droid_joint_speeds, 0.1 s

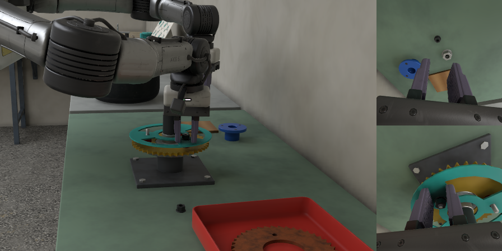R joints 75 46 -87 109 79 -82 -24, 489 -194 108, 1 7 -100, -100 5 0, 23. L joints 87 21 -93 92 87 -86 -41, 534 45 162, 0 0 -100, -93 38 0, 30. Torso joints 372. Base. Camera 419 -1238 418, 7 96 -27, 100 -6 3

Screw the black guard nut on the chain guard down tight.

[0.07, -0.09, -0.04, -0.18, 0.16, -0.08, -2.24, 0.76, 0.00, -0.01, 0.00, -0.01, 0.00, 0.00, 0.00, 0.68, 0.000, 0.000, 0.000, 0.00]
